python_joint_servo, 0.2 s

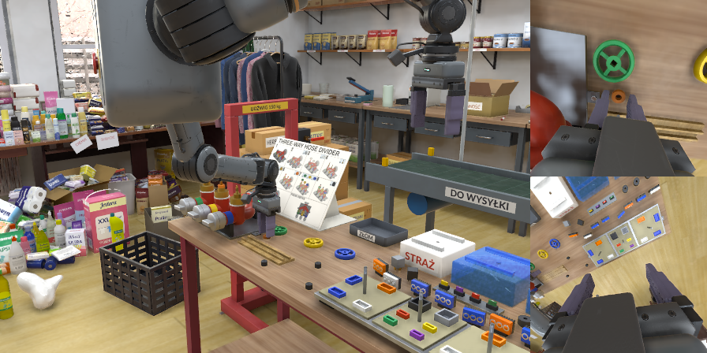R joints 115 15 -113 86 -75 26 160, 529 -78 453, 0 0 -100, 0 -100 0, 94. L joints 11 10 39 65 -1 -79 -25, 393 547 24, 0 0 -100, 25 -97 0, 34. Torso joints 657. Base. Camera -109 -877 606, 32 91 -25, 94 -34 -2
right.servo_j([2.015, 0.254, -1.973, 1.504, -1.318, 0.447, 2.791])
right.gripper.move(0.094)
left.servo_j([0.189, 0.166, 0.687, 1.135, -0.023, -1.387, -0.428])
left.gripper.move(0.034)
torso.move(0.657)
base.move(0.000, 0.000, 0.000)

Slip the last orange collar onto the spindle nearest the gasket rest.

left.servo_j([0.195, 0.172, 0.685, 1.098, -0.023, -1.357, -0.427])
